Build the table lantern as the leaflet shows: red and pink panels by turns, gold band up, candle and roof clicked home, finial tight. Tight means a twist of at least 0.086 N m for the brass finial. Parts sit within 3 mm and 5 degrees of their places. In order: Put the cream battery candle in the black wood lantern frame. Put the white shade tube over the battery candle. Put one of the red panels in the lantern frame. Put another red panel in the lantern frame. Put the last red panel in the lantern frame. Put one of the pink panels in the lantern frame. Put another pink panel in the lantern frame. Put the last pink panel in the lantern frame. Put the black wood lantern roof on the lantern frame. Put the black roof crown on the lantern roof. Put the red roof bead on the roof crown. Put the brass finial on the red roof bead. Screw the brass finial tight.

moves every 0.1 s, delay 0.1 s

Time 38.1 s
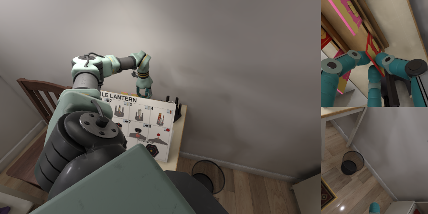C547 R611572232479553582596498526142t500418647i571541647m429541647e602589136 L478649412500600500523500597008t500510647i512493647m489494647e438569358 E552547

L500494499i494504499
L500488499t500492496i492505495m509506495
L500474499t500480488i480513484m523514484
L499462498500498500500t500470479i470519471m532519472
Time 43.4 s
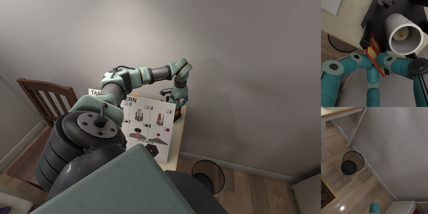C547 R611572232479553582596498526142t500418647i571541647m429541647e602589136 L524646390501600501428500570006t500512645i508493645m492493644e460583359 E552547

L471451502500518500500t500508501i510496501m491496502
L455462504500522500500m495498501
L441479505500524501500
L435490507500525501500
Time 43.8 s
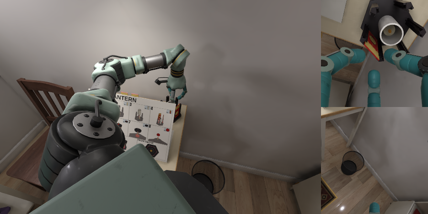C547 R611572232479553582596498526142t500418647i571541647m429541647e602589137 L517631391501600501441500580030t500524646i520488646m481488646e452573361 E552547

L433500507500526501500
L433505507499526500500
L433508507499526500500
L434510507500525500500
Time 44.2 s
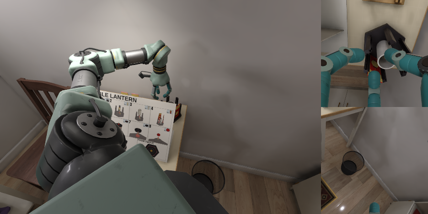C547 R611572232479553582596498526142t500418647i571541647m429541647e602589136 L497629394501600501466499594031t500524647i520488646m480488646e436565358 E552547

L434512507500525500500
L434514507500525500500
L435517507500525500500
L439519506501525500500
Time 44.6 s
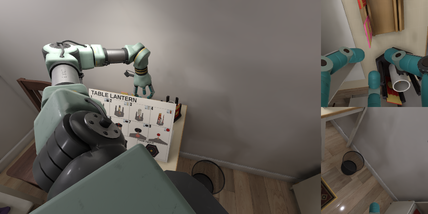C547 R611572232479553582596498526142t500418647i571541647m429541647e602589137 L476634396501600500493500600031t500524647i520488646m480488646e423556352 E552547

L450523505501522501500
L465524503501518501500
L481518501
L491510500500505500500
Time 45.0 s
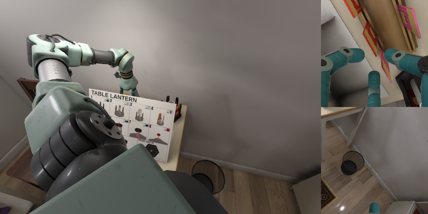C547 R611572232479553582596498526142t500418647i571541647m429541647e603589137 L459641398500600500519500598031t500524647i521488646m480488646e419550350 E552547

hold
hold
hold
L500503497t500496500i497502500m503502500
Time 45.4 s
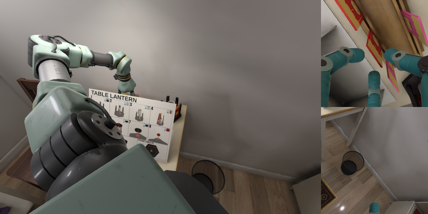C547 R611572232479553582596498526142t500418647i571541647m429541647e602589137 L457644398500600500523500597031t500524647i521488646m480488646e419550349 E552547

L500509497t500495500i496502500m504503500
L500514496500501501500t500495500
L500515498t500495500i496502500m504503500
L500510498t500495500i496502500m504502500
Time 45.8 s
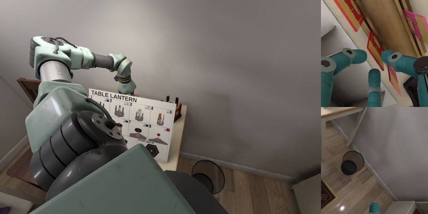C547 R611572232479553582596498526142t500418647i571541647m429541647e602589137 L457647398500600500523500597022t500518647i517490646m483490646e419551350 E552547

L500505499500500500500t500495500i496502500m504502500
Lt500495500i496502500m504502500
Lt500495500i496503500m504503500
Lt500495500i496503500m504503500
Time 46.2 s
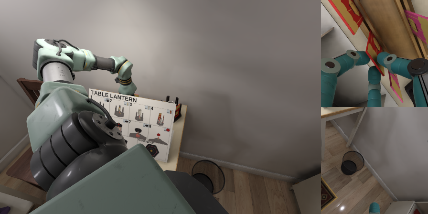C547 R611572232479553582596498526142t500418647i571541647m429541647e602589137 L457649398500600500524500597011t500512647i513492646m488493647e420553350 E552547

L499498499t500495500i496503500m505503500
L499494499t500500499i496503500m500500499
L499486499t500501499i495503499
L500471499i494504499m499500499
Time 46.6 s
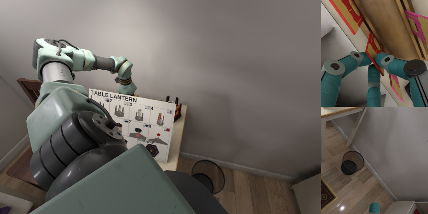C547 R611572232479553582596498526142t500418647i571541647m429541647e602589137 L457649398500600500524500597006t500511647i509494647m490494647e420553350 E552547

L500455499t500486493i486509491m515509491
L503441499t500474484i475516478m529517478
L506432499t500467476i468520466m535521466
L512428500i469520467m533520468
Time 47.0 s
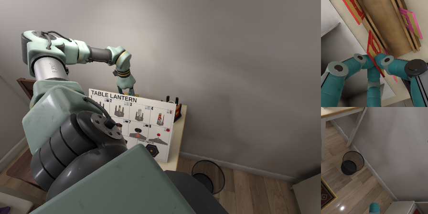C547 R611572232479553582596498526142t500418647i571541647m429541647e602588137 L457635398500600500524500597000t500509646i505496646m494496644e417547348 E552547

L519429502t500470478i468520466
L532436505
L544447508
L557464511
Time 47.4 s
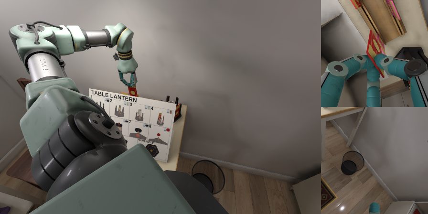C547 R612572232479553582596498526142t500418647i571541647m429541647e603589137 L464613399500600501524500597000t500508646i505496646m495495644e416542348 E552547

L565480512
L570496512
L573505512e568536527
L573512512500501500500e569519524
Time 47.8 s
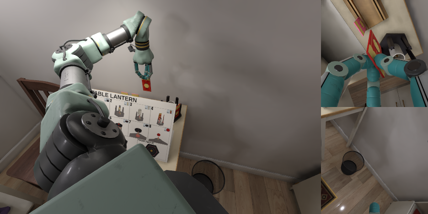C547 R612572232479553582596498526142t500418647i571541647m429541647e602588136 L484607403500600500523500597000t500508646i505496646m495495644e430559356 E552547

L571516512e567508520
L568520512e565503516
L564524511e562504511
L550527508e551506507
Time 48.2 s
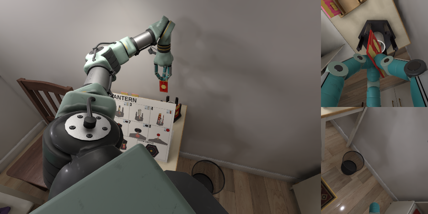C547 R611572232479553582596498526142t500418647i571541647m429541647e602589136 L507613408500600499524501597000t500508646i505496646m495495644e451564363 E552547

L534527505
L517520502
hold
hold
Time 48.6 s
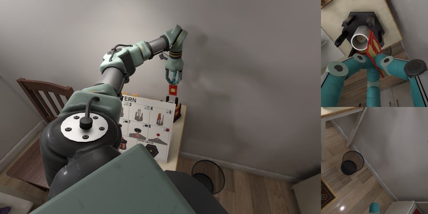C547 R611572232479553582596498526142t500418647i571541647m429541647e601589136 L518621410500600499524501597000t500508646i505496646m495495644e464566364 E552547

hold
hold
hold
L500502500501499501500
L499506501501498502500
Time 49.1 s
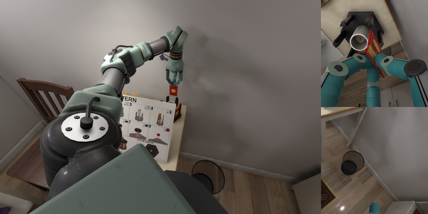C547 R611572232479553582596498526142t500418647i571541647m429541647e602589136 L518622410500600500524500597000t500508646i505496646m495495644e464567364 E552547

L499509501501497502500
L499510500
L499510499
L500512499
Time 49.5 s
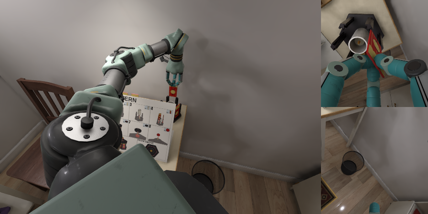C547 R611572232479553582596498526142t500418647i571541647m429541647e602589136 L518625410498600501522500598000t500508646i505496646m495495644e466568364 E552547

L499518499
L499526499
L499533499
L499538499
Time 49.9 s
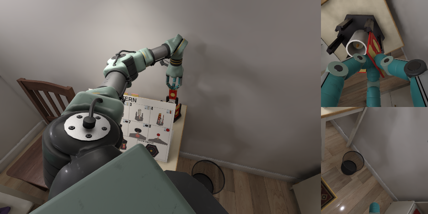C547 R611572232479553582596498526142t500418647i571541647m429541647e602589136 L518631410498600501522500598000t500508646i505496646m495495644e466571364 E552547

L499539500501500500500
L499538499
L499531499
L499522499
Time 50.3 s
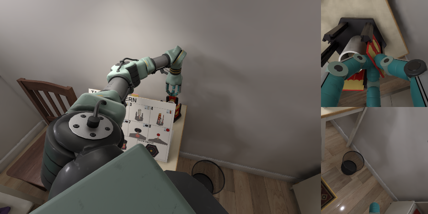C547 R611572232479553582596498526142t500418647i571541647m429541647e602589136 L518644410498600501522500598000t500508646i505496646m495495644e468577362 E552547

hold
L499504500
hold
hold
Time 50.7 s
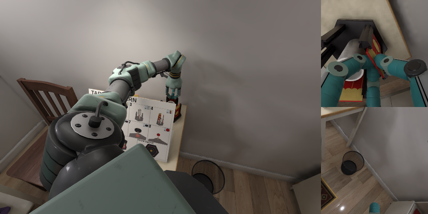C547 R611572232479553582596498526142t500418647i571541647m429541647e602589137 L518648411498600501522499598000t500508646i505496646m495495644e469580361 E552547

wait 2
Lt500480487i477515480m523515481
L499499499t500495498i494504497m506504497
Lt500501500i501500500m499500500
L499497499t500502500i502499500m498499500
L499489499t500503499i502499499m497499499
L498476499t500505500i505497500m496498500
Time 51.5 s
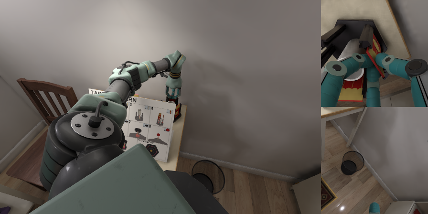C547 R611572232479553582596498526142t500418647i571541647m429541647e602589137 L518648411498600501522499598003t500511646i507494647m493494645e469580361 E552547

L495459499t500514500i513494500m488494501
L488449498t500511500i513494500m487495501
L472451496t500507500i509496500m491497501
L455461494m496499501
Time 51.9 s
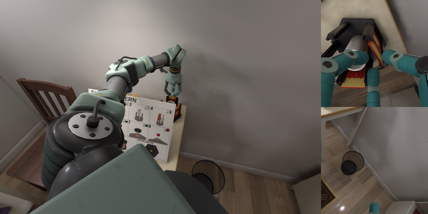C547 R611572232479553582596498526142t500418647i571541647m429541647e602589136 L517638410498600502522499598025t500522646i517489646m483489645e465575362 E552547

L441476492499500500500
L434488492
L431497492
L431502492499500499500
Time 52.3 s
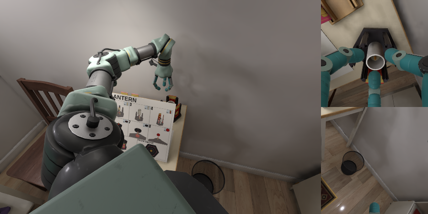C547 R611572232479553582596498526142t500418647i571541647m429541647e602589136 L502629409498600501522499598032t500524646i521488646m479488646e449568362 E552547

L432505492
L432506492
L432508492
L432509492500501500500
